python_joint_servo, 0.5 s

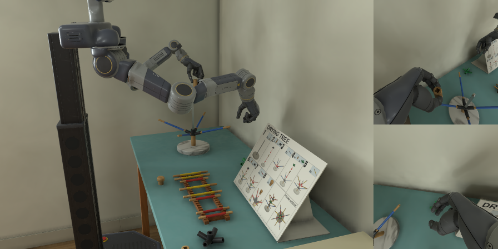R joints 23 68 -62 49 73 -72 36, 639 -100 258, -35 53 -77, 90 -4 -44, 18, tips 15 30 125, 24 64 126, 7 63 125, -10 40 66, -21 39 59. L joints 65 53 -46 89 75 -89 3, 506 314 358, -8 -46 -88, -99 16 0, 18, tips 15 -29 124, 23 -62 125, 6 -61 125, -10 -43 56, -22 -42 51. Torso joints 689. Base. Camera 158 -1484 718, 15 94 -32, 99 -17 -3
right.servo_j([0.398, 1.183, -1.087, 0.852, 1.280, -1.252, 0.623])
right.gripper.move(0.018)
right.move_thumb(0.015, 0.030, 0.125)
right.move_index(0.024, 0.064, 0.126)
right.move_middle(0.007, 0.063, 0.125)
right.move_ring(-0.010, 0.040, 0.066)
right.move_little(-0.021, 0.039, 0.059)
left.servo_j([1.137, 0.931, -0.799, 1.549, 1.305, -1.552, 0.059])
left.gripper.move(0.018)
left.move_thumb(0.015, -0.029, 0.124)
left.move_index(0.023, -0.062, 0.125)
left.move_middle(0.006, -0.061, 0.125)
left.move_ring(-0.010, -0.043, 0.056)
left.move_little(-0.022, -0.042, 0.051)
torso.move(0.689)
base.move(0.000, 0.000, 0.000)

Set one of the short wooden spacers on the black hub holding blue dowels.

right.servo_j([0.398, 1.183, -1.087, 0.853, 1.279, -1.252, 0.624])
right.move_thumb(0.014, 0.030, 0.125)
right.move_little(-0.021, 0.040, 0.059)
left.servo_j([1.037, 0.911, -0.856, 1.632, 1.382, -1.595, 0.012])
left.gripper.move(0.003)
left.move_thumb(0.015, -0.038, 0.122)
left.move_index(0.023, -0.058, 0.124)
left.move_middle(0.006, -0.056, 0.123)
left.move_ring(-0.010, -0.043, 0.057)
